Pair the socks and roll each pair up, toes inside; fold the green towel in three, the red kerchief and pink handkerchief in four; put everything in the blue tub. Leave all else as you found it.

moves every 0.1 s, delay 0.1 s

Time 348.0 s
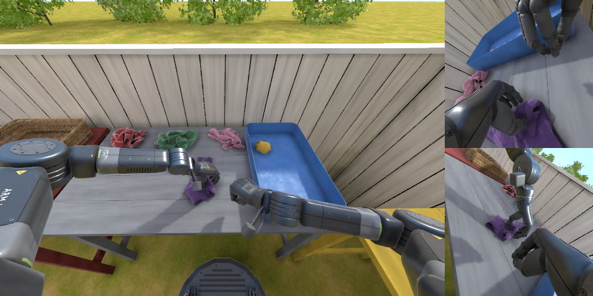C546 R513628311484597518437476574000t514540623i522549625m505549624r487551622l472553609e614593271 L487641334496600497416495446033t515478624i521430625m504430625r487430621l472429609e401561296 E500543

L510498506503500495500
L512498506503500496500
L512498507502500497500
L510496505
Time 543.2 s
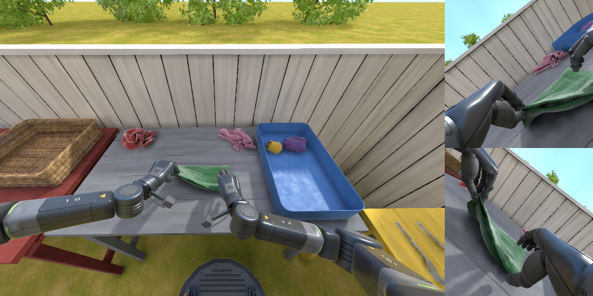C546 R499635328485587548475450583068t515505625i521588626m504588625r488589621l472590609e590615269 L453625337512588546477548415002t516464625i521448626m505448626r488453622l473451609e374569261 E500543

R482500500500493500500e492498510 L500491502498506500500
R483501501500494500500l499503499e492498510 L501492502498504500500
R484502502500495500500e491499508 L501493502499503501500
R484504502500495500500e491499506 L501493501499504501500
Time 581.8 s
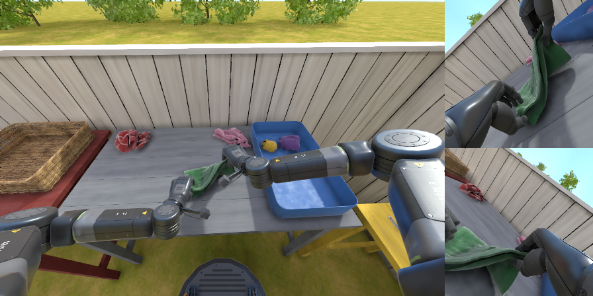C546 R505619348481591538459458581003t515535625i521553626m502554627r488547622l473549609e598557301 L468638326501591541499541409036t515479625i521428626m504428625r487426623l472426610e390592271 E500543

L500498495t500502500i500498500
L501498495i500501500r500497500
L500497496t500499500i500501500
L500497496
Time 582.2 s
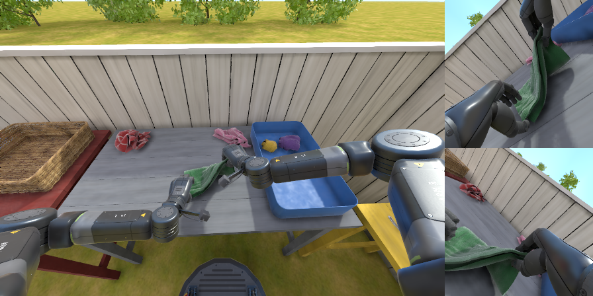C546 R505619348481591538459458581003t515535625i521553626m502554627r488547622l473549609e598557301 L468638324501591541499541409046t515483625i521423625m504423625r488424622l472421609e390592270 E500543

L500497496
L500497495
L500497495
L500497495
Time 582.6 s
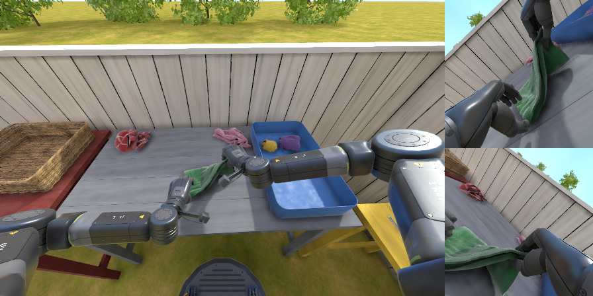C546 R505619348481591538459458581003t515535625i521553626m502554627r488547622l473549609e598557301 L468637323501591541499541409045t515483624i521423625m504423625r488423622l472421609e389592270 E500543

L501498496
L501498497
hold
L500499499
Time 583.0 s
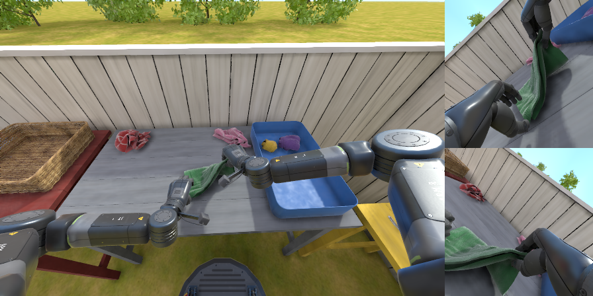C546 R505619348481591538459458581003t515535625i521553626m502554627r488547622l473549609e598557301 L468636322501591541499541409045t515483624i521423625m504423625r488423622l472421609e389592269 E500543

hold
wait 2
L503498500501497501500t500506500i500495500m500495500r500494500l500494500
R501498500 L506497500502495501500t500511500i500489500m500489500r500488500l500489500
R502497500 L510497501504492501500t500513500i500487500m500487500r500487500l501490500
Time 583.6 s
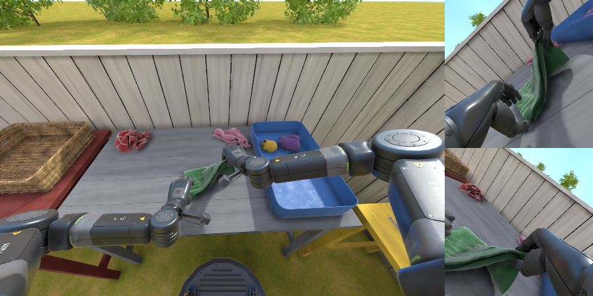C546 R505619348481591538459458581003t515535625i521553626m502554627r488547622l473549609e598557301 L469636322500591541501541409050t515485624i521421625m504421625r488420622l472417609e390593270 E500543

R502496500 L512497502505490501500e525517512
R502495500e501494500 L514497503505489501500l500497499e530518513
R502495501e501494500 L515498503505489501500e532518511
R502495501e502495499 L516500503505489501500e533518509
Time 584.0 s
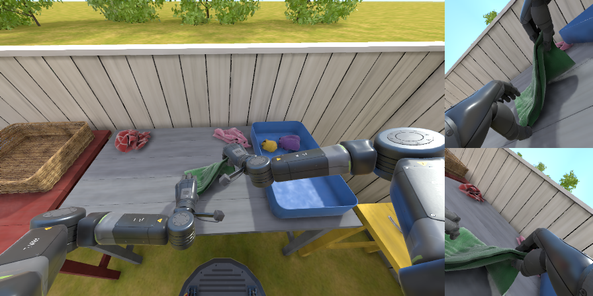C546 R506617348481591538459458581003t515535625i521553626m502554627r488547622l473549609e598556301 L473635323492588547514547413072t515496624i521410625m504410625r488410622l473410609e400600274 E500543

R503495500e502496499 L517502503505490501500
R503494500 L517502504504490501500e533520502
R503495501 L517503505503490501500e533522496
R502495501 L515504507503492501500e529520492
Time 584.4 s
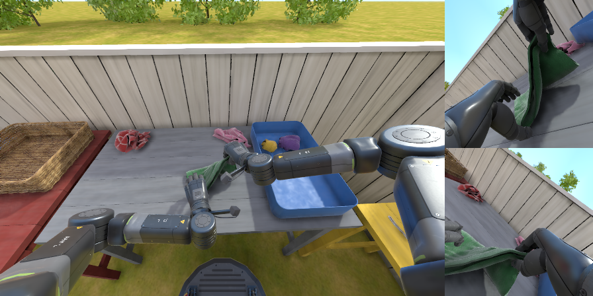C546 R506616349481591538459458581003t515535625i521553626m502554627r488547622l473549609e599554300 L480636325484585550526553419072t515497624i521410625m504410625r488410622l472407608e413607277 E500543

R502495501 L513504509503494501500e525517492
R501496500 L509502508502496501500e518512493
R500497499 L505500507e511507495
R500498499 L502500504501499500500
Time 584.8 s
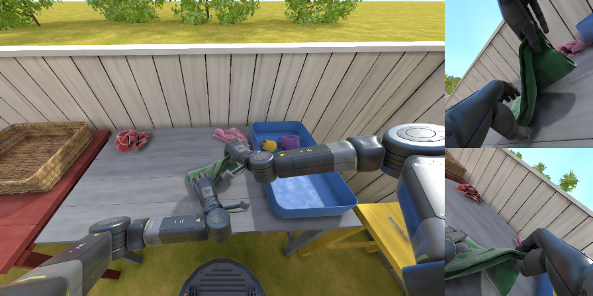C546 R507614349481591538459458581003t515535625i521553626m502554627r488547622l473549609e600553300 L484638329478583551531555423072t515497624i521410625m504410625r488410622l472407608e424615274 E500543

hold
hold
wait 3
R498498498 L499499499
hold
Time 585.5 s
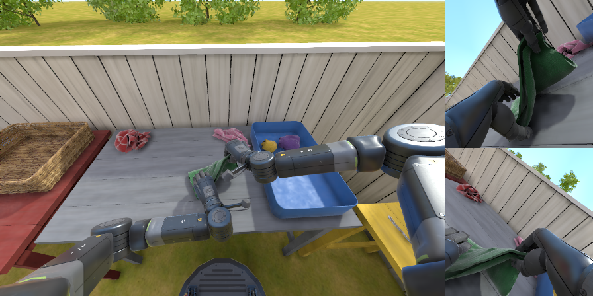C546 R507614349481591538459458581003t515535625i521553626m502554627r488547622l473549609e600553300 L485638330478583551532556424072t515497624i521410625m504410625r488410622l472407608e425616273 E500543

L499499499
hold
hold
hold
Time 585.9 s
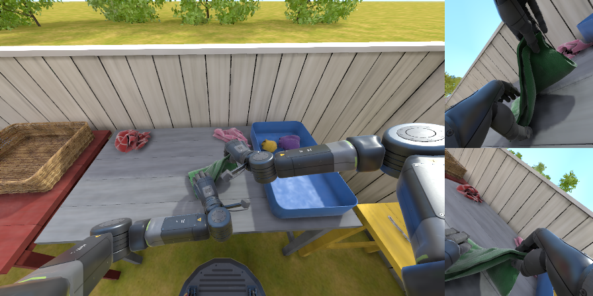C546 R507614349481591538459458581003t515535625i521553626m502554627r488547622l473549609e600552300 L485638330478583551532556424072t515497624i521410625m504410625r488410622l472407608e425615273 E500543

L503499500t500501500i500499500m500499500r500499500
L506499500e508505496
L510498501r500499500e512509492
L512499503e516511490
L514499505e517510491
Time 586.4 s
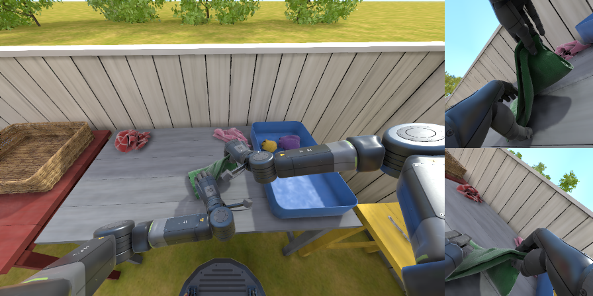C546 R507614349481591538459458581003t515535625i521553626m502554627r488547622l473549609e600552300 L487638330478583551532556423074t515498624i521409625m504409625r488409622l472407608e428617272 E500543

L513499506e515505496
L510499509
L506499512501500500500
L501499513501499500500
